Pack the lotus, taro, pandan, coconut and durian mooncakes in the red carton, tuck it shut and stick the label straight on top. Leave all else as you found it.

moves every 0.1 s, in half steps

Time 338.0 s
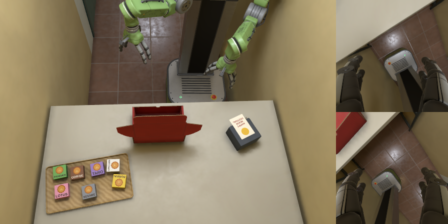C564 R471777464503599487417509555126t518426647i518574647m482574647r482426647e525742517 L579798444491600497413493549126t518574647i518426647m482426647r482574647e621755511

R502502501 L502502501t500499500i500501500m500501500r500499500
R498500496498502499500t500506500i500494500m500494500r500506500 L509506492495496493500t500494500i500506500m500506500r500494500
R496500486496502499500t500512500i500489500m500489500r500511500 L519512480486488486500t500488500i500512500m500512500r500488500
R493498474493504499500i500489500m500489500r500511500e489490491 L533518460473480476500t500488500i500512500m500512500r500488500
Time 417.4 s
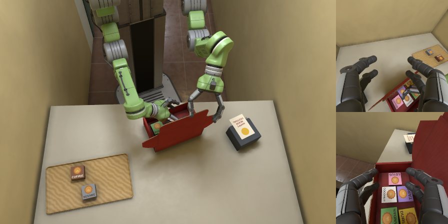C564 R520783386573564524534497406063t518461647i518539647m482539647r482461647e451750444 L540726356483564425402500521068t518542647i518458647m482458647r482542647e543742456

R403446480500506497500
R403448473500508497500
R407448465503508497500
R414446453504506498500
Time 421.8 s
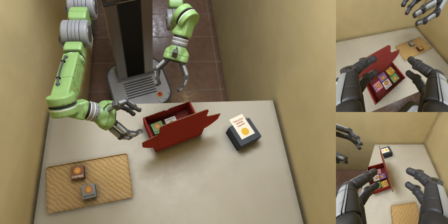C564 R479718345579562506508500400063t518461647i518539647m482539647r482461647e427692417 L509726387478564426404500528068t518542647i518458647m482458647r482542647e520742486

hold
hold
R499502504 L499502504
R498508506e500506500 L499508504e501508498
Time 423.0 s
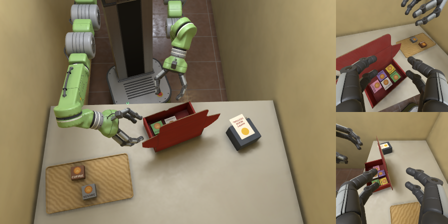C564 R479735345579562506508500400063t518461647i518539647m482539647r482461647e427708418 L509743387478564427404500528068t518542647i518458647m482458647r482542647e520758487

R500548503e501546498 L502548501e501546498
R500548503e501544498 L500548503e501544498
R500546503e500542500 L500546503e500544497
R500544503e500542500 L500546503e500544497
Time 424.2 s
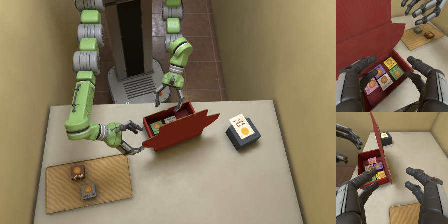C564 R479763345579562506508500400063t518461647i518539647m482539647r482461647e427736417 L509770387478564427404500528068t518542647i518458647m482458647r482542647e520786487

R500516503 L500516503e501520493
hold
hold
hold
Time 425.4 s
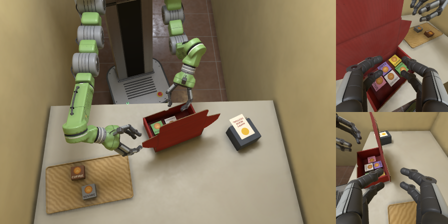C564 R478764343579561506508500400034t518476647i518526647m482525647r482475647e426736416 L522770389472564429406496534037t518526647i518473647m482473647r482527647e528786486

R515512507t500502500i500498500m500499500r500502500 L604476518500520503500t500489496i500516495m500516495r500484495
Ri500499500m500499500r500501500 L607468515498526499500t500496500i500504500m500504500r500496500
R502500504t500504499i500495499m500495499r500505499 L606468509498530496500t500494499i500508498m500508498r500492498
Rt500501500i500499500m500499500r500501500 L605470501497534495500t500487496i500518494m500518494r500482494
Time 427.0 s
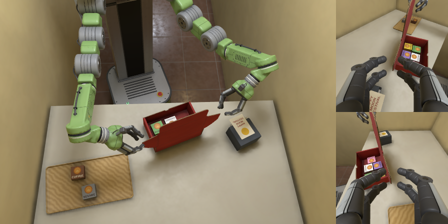C564 R480766344579562506508500400024t518480647i518520647m482520647r482480647e427738417 L572766382440562449435500576024t518520647i518480647m482480647r482520647e564755471

hold
hold
hold
R499500504 L496500502
hold
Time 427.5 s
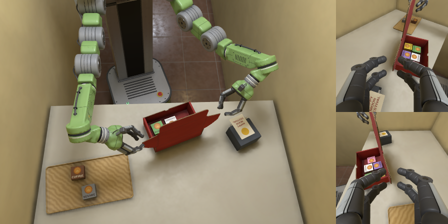C564 R480766344579562506508500400024t518480647i518520647m482520647r482480647e427738417 L572766382440562449435500576024t518520647i518480647m482480647r482520647e564755470

hold
hold
R509512508 L490510497
R521522515t500503500i500497500m500497500r500503500 L478520492t500497500i500503500m500503500r500497500
R532530518t500505500i500495500m500495500r500505500 L466530488t500495500i500505500m500505500r500495500
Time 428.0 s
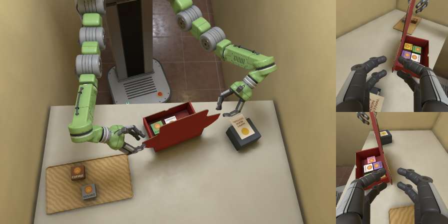C564 R482768345578562506508500400023t518481647i518520647m482519647r482480647e428741418 L570768381440562449435500576023t518520647i518480647m482480647r482520647e563757470

R533530517t500506500i500495500m500495500r500505500 L465530487t500495500i500505500m500505500r500495500
R530528517t500505500i500495500m500495500r500505500 L468528489t500495500i500505500m500505500r500495500
R523524513t500505500i500495500m500495500r500505500 L475524493t500495500i500505500m500505500r500495500
R515514510t500505500i500495500m500495500r500505500 L483516496t500495500i500505500m500505500r500495500
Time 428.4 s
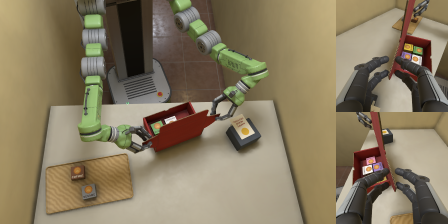C564 R488773348578562506508500400010t518487647i518514647m482514647r482486647e431747420 L563773378440562449435500576011t518513647i518486647m482486647r482514647e559761470

R508506506t500505500i500495500m500494500r500505500 L490508500500502500500t500501500i500505500m500505500r500495500
R503504505t500500499i500495500m500500499r500505500 L494504501t500502500i500505500m500501500r500495500
R502504504500502500500t500499500i500495500m500500499r500505500 Li500505500r500495500
R501504506500506500500i500494500r500505500 L495504503500494500500i500506500r500494500
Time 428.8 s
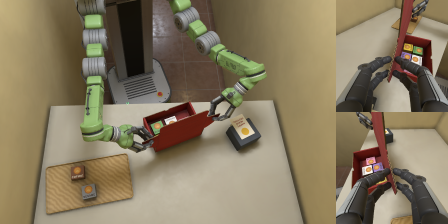C564 R489774348579562506507500400003t518489647i518508647m482513647r482492647e432749421 L562775378440562450436500577006t518514647i518492647m482488647r482508647e559762469

R498502509499510502500t500504499i500497498m500494498r500503498 L495502506500490500500t500496499i500504498m500507498r500496498
R497502513500516503500t500508497i500493496m500489497r500507496 L494500511501484498500t500492497i500508495m500512495r500492495
R496500517500522503500t500512495i500489494m500484494r500511494 L493498515501478498500t500489495i500511493m500516493r500489493
R496500520500528503500r500509495 L488498518503472497500t500490496i500510495
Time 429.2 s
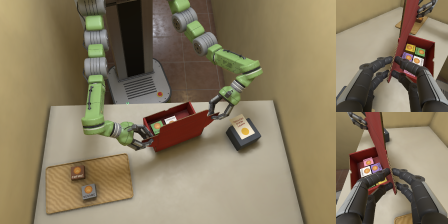C564 R489775350578563497497500400000t518490647i518506646m482511646r482495645e432756426 L561775379446563444428500569000t518512646i518496645m482490647r482505645e556768473

R495500525499532504500t500510496m500487495 L486498520503468497500i500509496m500514494r500490495
R497500526502534504500i500490495 L484498520503466497500t500492497
R501500527502534504500r500508496 L480500518504466498500
R504502527502532504500 L479500516504468498500
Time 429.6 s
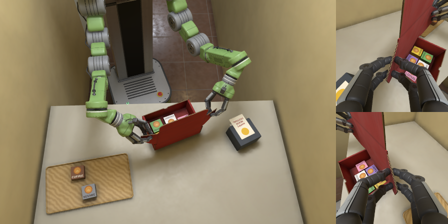C564 R488774354573565480474500404000t518491646i518506646m482511647r482496645e432766436 L559775382462565434414500551000t518511646i518496645m482490647r482505645e549776479

R507502526502532504500 L476500514506468499500
R510502526502532504500 L473500511506468499500
R513502526503532505500 L471502510504468498500
R515504525505530504500 L471502507504470498500
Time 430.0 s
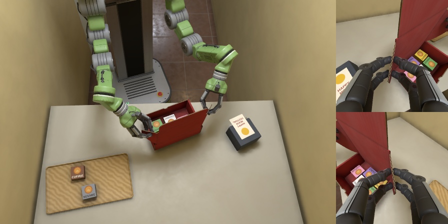C564 R489774358564568464452499412000t519493646i518507646m482510646r482495645e435772445 L555775385478568429404500529000t518509645i518494646m482491646r482505645e541781482

R518504525505530504500e512506517 L468502505506470499500e464516499
R521504525503532505500e514502514 L466502501506468499500t500496498m500514494r500489495e464512494
R524506525503532505500t500505498r500511495e517502517 L464504499507468498500e462508492
R524506522502528504500t500504498i500486494r500512494 L466504498506472499500r500489495
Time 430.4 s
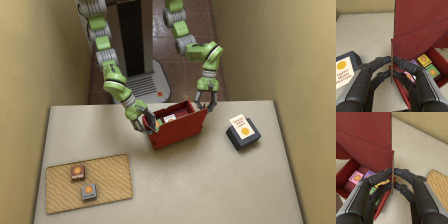C564 R491774362554570454435500424000t519495645i518509646m482508646r482494646e439775452 L551775386493570429400500509000t518507644i518492646m482492646r482506646e534784483

R522508521502524504500 L467506499506478499500t500498499m500512494r500489495
R518512522500516500500r500512494 L472510503500484500500t500499500m500511495
R513516526497510497500t500501499 L472514508496492499500i500515494m500510495r500487494
R506524531492504494500i500483493r500512494 L473522517490496500500m500508496
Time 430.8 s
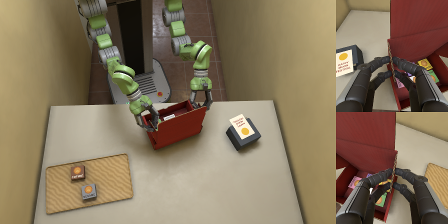C564 R494775365546570445423500436000t519497644i518512647m482507646r482493646e441778457 L547775387505570429400500492000t518506644i518490647m482494645r482509647e529787485

R502530535489500491500m500491496 L474530523486498499500t500497499m500510495
R498536537486498489500m500492496 L476536527483500496500
R498540534486498489500r500514493 L477540525483502496500t500498499r500485493
R498544532485498487500 L478544524481504498500
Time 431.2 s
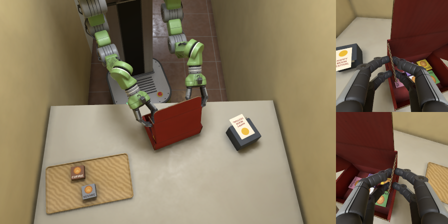C564 R492778371549560437421500439000t519496644i518512646m482507646r482492647e436788469 L544778392509560421401500488000t518505644i518489646m482495645r482509647e525797496

R497548529482498488500m500493497 L481548523478504498500
R497552529482496488500 L482552522477502497500
R498554524482496488500t500501500 L485554519480502496500
R499554520485496487500r500515492 L486554514480504496500
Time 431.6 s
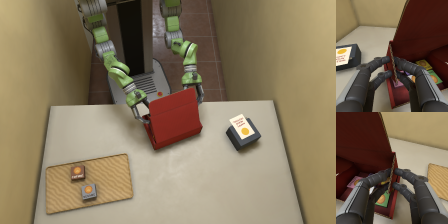C564 R490785378555543428421500439000t519496644i518511646m482507646r482492647e430798483 L541785398511543411401499488000t518505644i518489646m482495645r482509647e521806513

R500554516485496487500t500501500 L488554511480504496500
R501552511486496491500r500516492 L492552509484504497500
R499546507488498493500r500515492 L495548506487502497500i500515495
R500536503491498495500 L497538503491502498500
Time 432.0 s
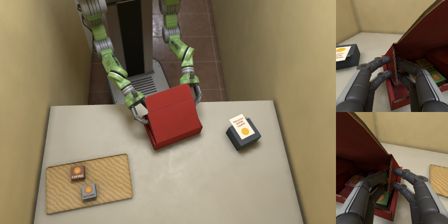C564 R488792380558530424421500439000t519495645i518510645m482507646r482492647e425804493 L540792401511530405401500488000t518506644i518491646m482495645r482509647e518811526

R502528501r500516491 L497530500496502499500t500496498i500512496
R504520501500498500500i500486496
R506516499i500490497m500495498r500512494 L498518496t500497499i500508498m500507497r500489495
Rt500501499i500497499m500498499r500504498 Lt500499499i500503499m500503499r500496498
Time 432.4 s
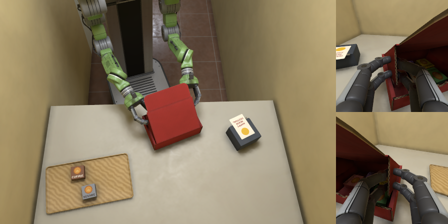C564 R488795381559526424421501439000t519494645i518509645m482508646r482493646e424805496 L540794401511526404401500488000t518507644i518492645m482494645r482509647e517812529

Rt500499500i500501500m500500499r500499500 Lt500501500i500499500m500499500r500501500
Ri500501500m500501500r500498500 Lt500501500i500499500m500499500r500502500
R505508497500498503500t500498500i500501500m500501500r500498500 Lt500502500i500498500m500498500r500502500
R504508498t500497500i500501500m500502500r500497500 Lt500503500i500498500m500498500r500503500
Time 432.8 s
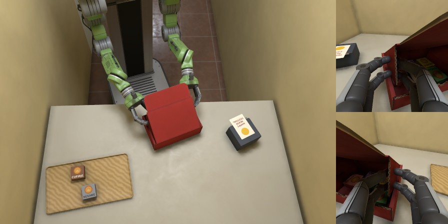C564 R488795381559527424421500439002t519493645i518511645m482509646r482491646e424805495 L540795401511527404401500489002t518508645i518489646m482492646r482510647e517812529

Rt500493500i500505500m500506500r500493500 Lt500506501i500495500m500493500r500507500
Rt500490501i500510500m500510500r500491500 Lt500508501i500492500m500488500r500509499
Ri500511500m500512500 Lt500507501i500492500m500487501r500507499
Rt500495501i500509500m500511501 Lt500505501i500495500m500487501
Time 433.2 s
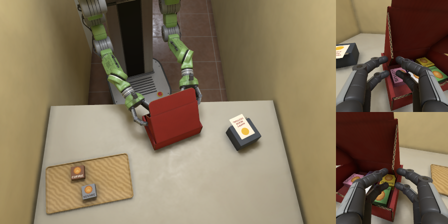C564 R489796380559527424421500438021t519483646i518520646m482515645r482483646e425805495 L540796401510528404401500489018t518516646i518482646m482485645r482518647e517812528

Ri500502501m500509502 Lm500490502r500501500
R500502500t500499500i500498501m500503501 Li500501501m500498501
Ri500495500m500498500 Lm500503501
Ri500496500m500496500
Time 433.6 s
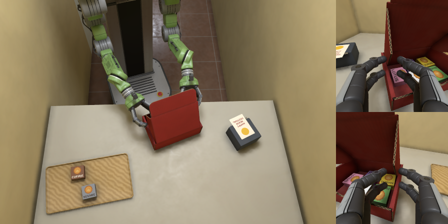C564 R489796380559528424421500438024t519482646i518522647m482523647r482481646e425805495 L540796401510528405401500489021t518518646i518480647m482478647r482519647e517812528

Lt500501500
Lm500502500
hold
R500502500 L500502500
R501502498
hold
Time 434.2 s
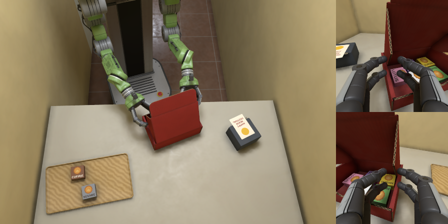C564 R489796380559528424421500438022t519481646i518519646m482520647r482481646e425805495 L540796401510528405401500489022t518519646i518481647m482480647r482519647e517812528

Rm500499500
hold
hold
R497498510505498504500 L496498507506502499500
R492494519511498509500 L493494518513504500500
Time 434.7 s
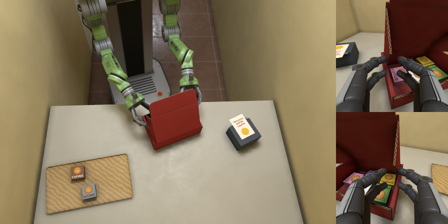C564 R488796381559530425422500438023t519481646i518520647m482519647r482481646e425805495 L540796401510530405401500490022t518519646i518481647m482481647r482519647e517811528

R486488533519496515500 L488488531522504502500
R483486540523494519500e503484490 L484486541529506503500
R478482546528494523500 L482482547536506503500i500500499e508482471
R476478548528494526500i500499500 L488482550539506503500
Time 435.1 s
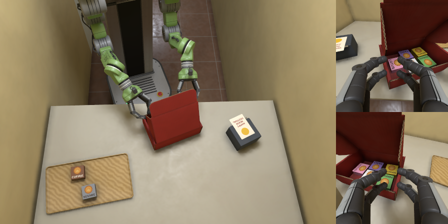C564 R485793390556550434424500435022t519481646i518519647m482519647r482481646e425801494 L536793410506549413400500494022t518519646i518481647m482481647r482519647e518808526

R478468549523496526500 L507482545533498504500
R485454550514496524500 L534482538527488504500
R495428550504496524500 L562486509519478508500
R503408547493496525500t500502500i500497500m500497500r500502500 L579492476512474510500
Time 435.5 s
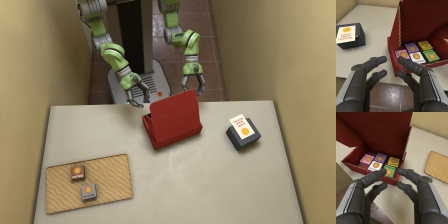C564 R482781400548563439426491433022t519481646i518519647m482519647r482481646e427794490 L545790415511563423401497484022t518519646i518481646m482481647r482519647e521804518

R521396535487494525500t500504500i500495500m500495500r500504500 L576498438506480515500
R535394523484492526500i500495500m500495500 L564500413504488521500
R550396515483490525500t500504500i500495500m500494500r500504500e562448443 L552502398503494525500
R558404508483490525500t500504500i500495500m500494500r500504500 L546502393501500527500
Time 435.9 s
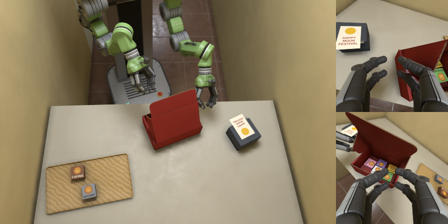C564 R489760404540563434434471431012t519486646i518514647m482513647r482485646e435784482 L557790397507568427404483476022t518519646i518481646m482481647r482519647e529797501

R568424499482490522500t500504500i500495500m500494500r500504500e577454450 L542504392502510530500
R572448491485492519500t500504500i500495500m500494500r500504500e574466460 L536504395503518531500t500503500i500497500m500497500r500503500
R563470489489494514500t500504501i500495500m500494500r500504501e558478473 L525506399505520532500t500509500i500491500m500491500r500509500
R545484493492496509500t500504501i500495500r500504501e537484486 L512504404506522531500t500511500i500489500m500489500r500511500
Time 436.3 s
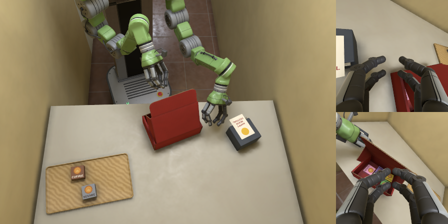C564 R503750402535562430442456431001t519491647i518508647m482506647r482490647e449777474 L563791376483570430408463486032t518525646i518476646m482476647r482524647e541785482

R523494498t500505500i500495500r500505500e517492495 L475504417508522528500e531450453
R504498501497498500500t500502499i500498499m500498499r500502499 L436504433511522524500
R496500502t500506498i500493497m500492497r500508497 L405506446515520523500
Rt500505498m500493497r500507497 L394502452515518520500
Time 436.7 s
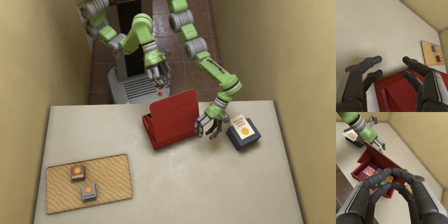C564 R505749402536561430443455432000t519493647i518506647m482505647r482492647e452776473 L553792364463571440414450494044t518530646i518470646m482470647r482530647e545772468

L389510466515516517500
L391510475511514512500
L402510484511510506500
L418506490506508502500
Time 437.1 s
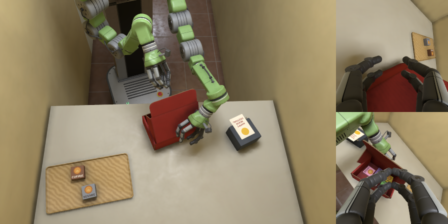C564 R505749402536561430443455431000t519494647i518506647m482505647r482492647e451776473 L529794358451573452418443497045t518531646i518470646m482470647r482530647e539766461

Rt500503498 L439504496502508501500
Ri500494497m500495497r500506497 L459506503498510499500
L474506507494514495500
Ri500495498r500505498 L483504512489516491500
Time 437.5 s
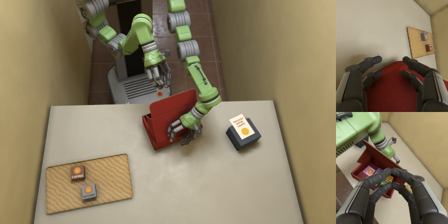C564 R505749402536561430443455431000t519493647i518506646m482505646r482493646e451776473 L521795358449573454417445505045t518531646i518470646m482470647r482530647e534766460

Rm500495498r500505498 L488502511488514493500
L494502511491512495500
hold
Rm500495498 L499504504
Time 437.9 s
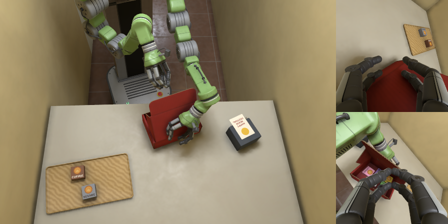C564 R504749402536561430443455431000t519493646i518506647m482505647r482493647e451776473 L519795360448572454416448514045t518531646i518470646m482470647r482531647e534769462

Rr500504498
Rt500503499
Ri500496498
Rt500503498
Rt500503498m500496498
Lr500499500
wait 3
R506500487502502501500t500502499 L497502503502498501500
R513500472503502503500r500504498 L497502503504494501500
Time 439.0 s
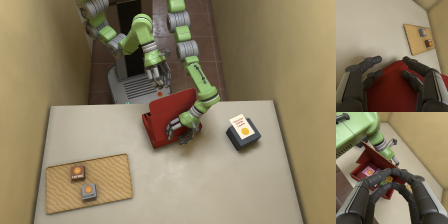C564 R505749401535562430443455432000t519493646i518506646m482505646r482492646e452776473 L519795360448572454416447513045t518531646i518470646m482470647r482531647e534769462

R519502458504502501500 L499502504507492504500r500499500
R518504456504502501500 L499502504509492505500
R515510466 L496500505507492504500
R508520481 L496500505505494504500
